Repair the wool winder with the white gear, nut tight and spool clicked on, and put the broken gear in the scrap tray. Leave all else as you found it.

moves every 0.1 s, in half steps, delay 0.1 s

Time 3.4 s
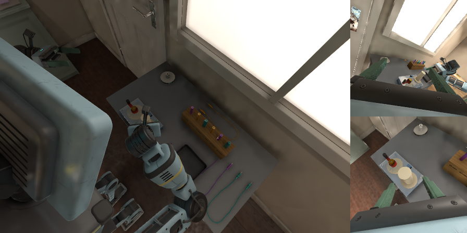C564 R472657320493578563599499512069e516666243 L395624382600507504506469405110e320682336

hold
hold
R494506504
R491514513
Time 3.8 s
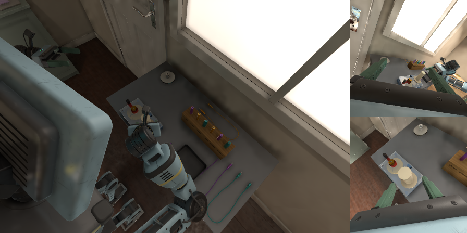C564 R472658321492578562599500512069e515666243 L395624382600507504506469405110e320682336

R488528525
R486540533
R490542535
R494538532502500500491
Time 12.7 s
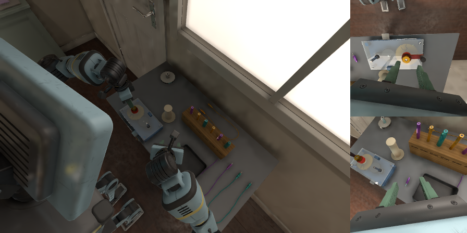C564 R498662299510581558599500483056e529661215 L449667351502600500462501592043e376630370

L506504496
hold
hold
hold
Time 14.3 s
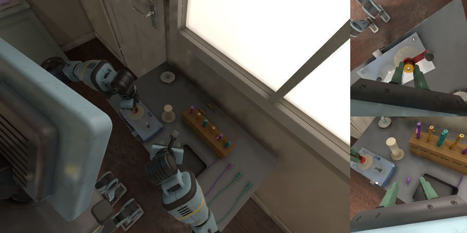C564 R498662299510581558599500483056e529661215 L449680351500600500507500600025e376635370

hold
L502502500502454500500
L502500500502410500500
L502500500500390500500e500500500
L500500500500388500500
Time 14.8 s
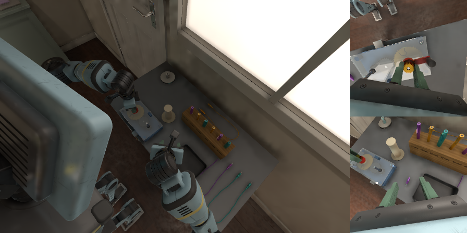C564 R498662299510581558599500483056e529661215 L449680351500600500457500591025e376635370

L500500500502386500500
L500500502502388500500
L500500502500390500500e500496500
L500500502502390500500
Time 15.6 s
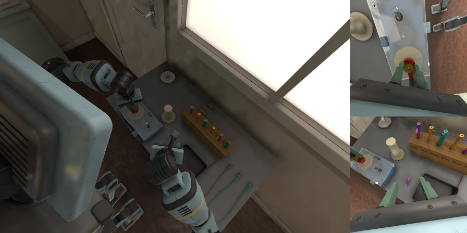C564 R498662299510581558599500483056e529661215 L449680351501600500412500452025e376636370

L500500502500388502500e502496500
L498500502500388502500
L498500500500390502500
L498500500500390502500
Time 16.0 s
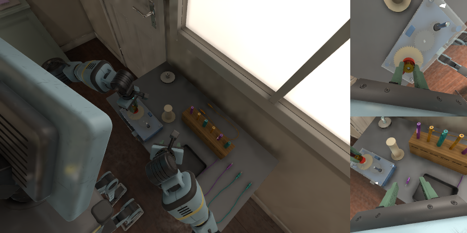C564 R498662299510581558599500483056e529661215 L450680351501600500476500403025e376636370

L498500500500390502500
L498500500500390502500
L498500500500390502500e502498500
L498500500500388502500
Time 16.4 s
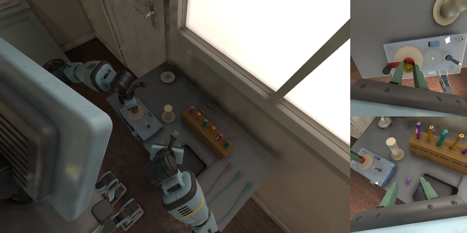C564 R498662299510581558599500483056e529661215 L450680351501600500553500416025e376637370

L498500500500388502500
L498500500500388502500
L500500498500390502500
L500500498500390502500e504500500
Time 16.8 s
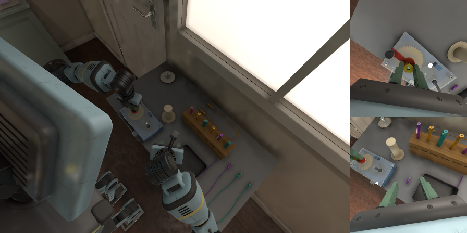C564 R498662299510581558599500483056e529661215 L449680351500600501598500481025e376638370

L500500498500390502500
L500500498500390502500
L500500498500390502500
L500500498498396500500
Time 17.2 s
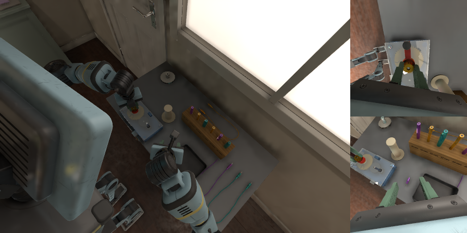C564 R498662299510581558599500483056e529661215 L449680351500600501581500559025e376639370

L500500500498434500500e500498500
hold
hold
hold
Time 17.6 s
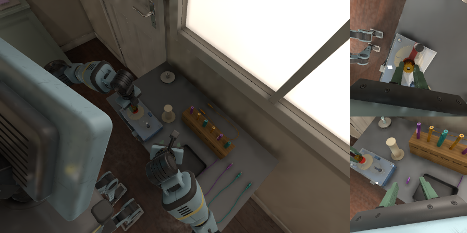C564 R498662299510581558599500483056e529661215 L449680351500600500561500580025e376639370

L500500500500500500511
hold
hold
hold
L500500500498524500500
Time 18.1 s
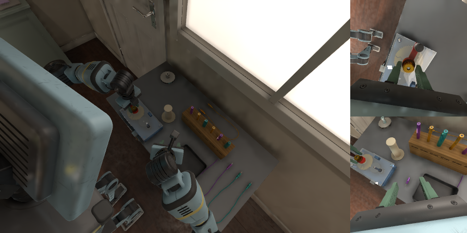C564 R498662299510581558599500483056e529661215 L449680351500600500561500580036e376639370

L500500500498566500500
L500500500500598500500
L500500500500610500500
L502500500500610500500
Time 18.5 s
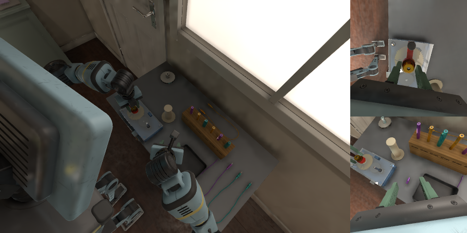C564 R498662299510581558599500483056e529661215 L449680351500600500592500539036e376638370

L500500500500610500500e498490502
L500500500500610500500
L500500500500610500500
L500500500498610500500
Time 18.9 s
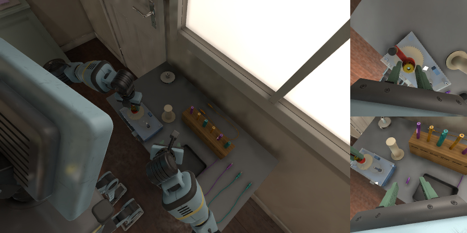C564 R498662299510581558599500483056e529661215 L449680351500600500592500460036e376637370

L500500500498612500500
L500500500500610498500
L500500498500610498500
L500500500500610500500e500494500
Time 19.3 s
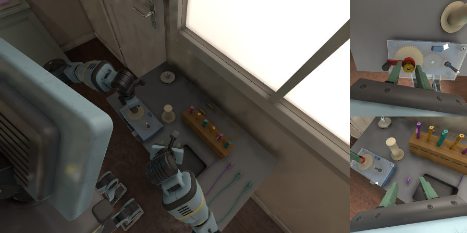C564 R498662299510581558599500483056e529661215 L449680351500600500534500406036e376637370

L500500500500610500500
L500500500498610500500
L500500500498610500500
L500500500500610500500e496492502
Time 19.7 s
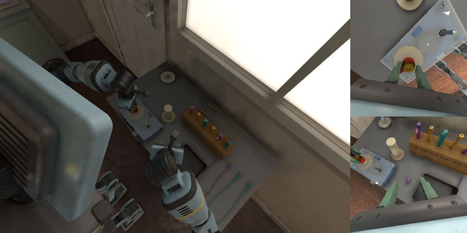C564 R498662299510581558599500483056e529661215 L449680351500600500455500411036e376637370

L500500500500610500500
L500500500500610500500
L500500500498610500500
L500500500498610500500
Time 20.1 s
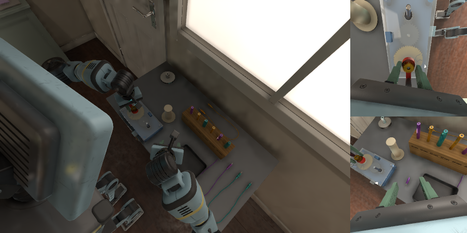C564 R498662299510581558599500483056e529661215 L449680351500600500404500471036e376636370

L500500500500610500500
L500500500500610498500
L500500500498612500500e500492500
L500500500498610500500
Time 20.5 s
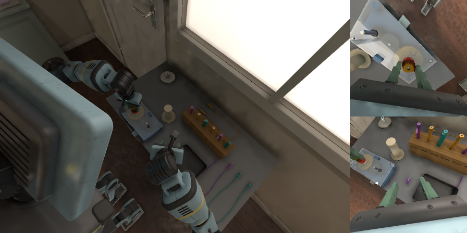C564 R498662299510581558599500483056e529661215 L449680351500600500413500550036e376635370

L500500500500610500500
L500500500500610500500
L500500500500610500500
L500500500500586500500
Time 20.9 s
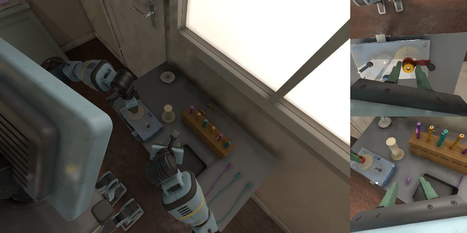C564 R498662299510581558599500483056e529661215 L449680351500600500477500597036e376635370

L500500500500544500500
hold
hold
L500500500500498500464
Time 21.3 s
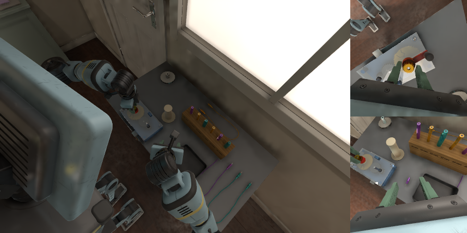C564 R498662299510581558599500483056e529661215 L449680351500600500506500600036e376635370

hold
hold
hold
L500500500500476500500
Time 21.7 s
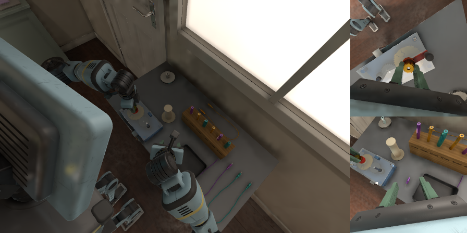C564 R498662299510581558599500483056e529661215 L449680351500600500506500600025e376635370

L500500500500434500500e500498500
L500500500500402500500
L500500500500392500500
L500500500502390500500e500498500
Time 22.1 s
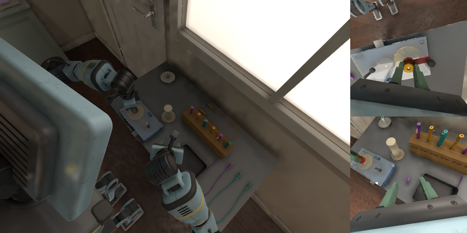C564 R498662299510581558599500483056e529661215 L449680351500600500455500589025e376635370

L500500500502390500500
L500500500500388500500
L500500500500390500500
L500500500500390502500
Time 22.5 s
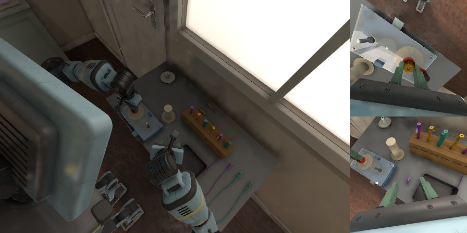C564 R498662299510581558599500483056e529661215 L449680351500600500404500529025e376636370

L500500500500390502500e504496500
L500500500500390500500
L500500500500388500500
L500500500500388502500
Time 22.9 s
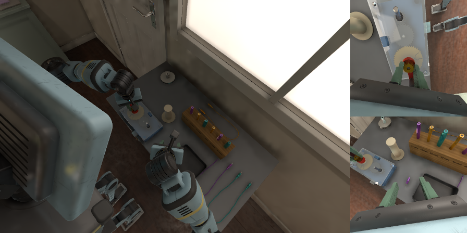C564 R498662299510581558599500483056e529661215 L449680351501600500413500451025e376636370

L500500500500390502500
L500500500500390502500
L500500500500388500500e500498500
L500500500500388500500
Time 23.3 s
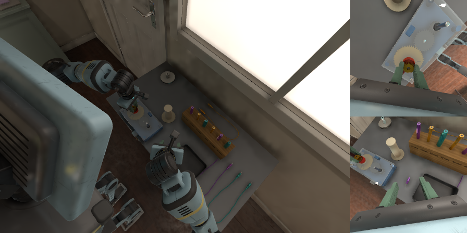C564 R498662299510581558599500483056e529661215 L449680351500600500476500403025e376636370

L500500500500390502500
L500500500500390502500
L500500500502390500500
L500500500502390500500e500498500
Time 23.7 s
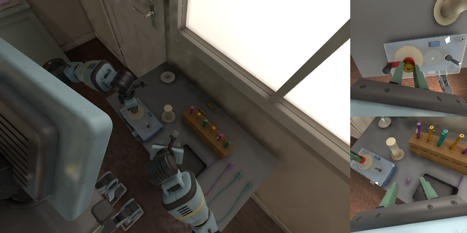C564 R498662299510581558599500483056e529661215 L449680351500600500554500416025e376637370

L500500500500390502500
L500500500500390502500
L500500500500390502500
L500500500500390502500
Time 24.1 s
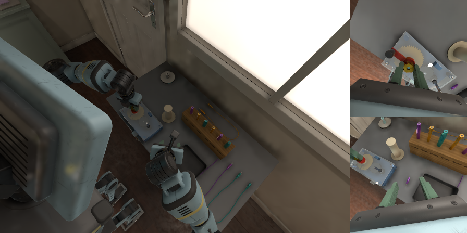C564 R498662299510581558599500483056e529661215 L449680351500600500598500482025e376638370

L500500500502388502500
L500500500502388502500e502498500
L500500500500390502500
L500500500500414500500
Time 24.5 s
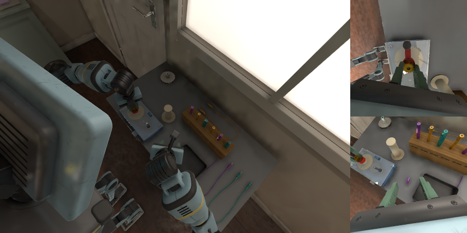C564 R498662299510581558599500483056e529661215 L449680351500600500581500559025e376638370

L500500500500456500500
hold
hold
L500500500500500500511
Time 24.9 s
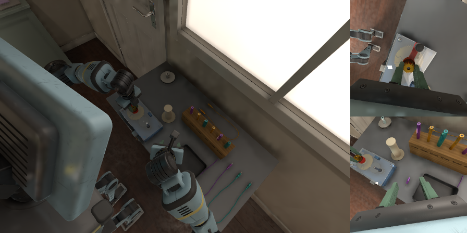C564 R498662299510581558599500483056e529661215 L449680351500600500560500580025e376639370

hold
hold
hold
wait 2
L500500500500508500500
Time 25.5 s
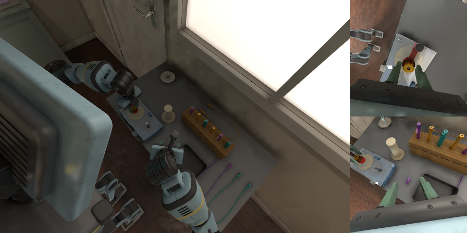C564 R498662299510581558599500483056e529661215 L449680351500600500560500580036e376639370

L500500500500546500500
L500500500500586500500
L500500500500606500500
L500500500498610500500e498488502
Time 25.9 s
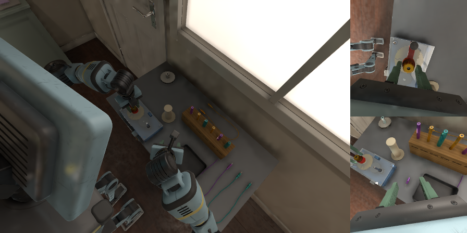C564 R498662299510581558599500483056e529661215 L449680351500600500588500548036e376638370

L500500500498610500500
L500498500500612500500
L500500500500612500500
L500500500500610498500
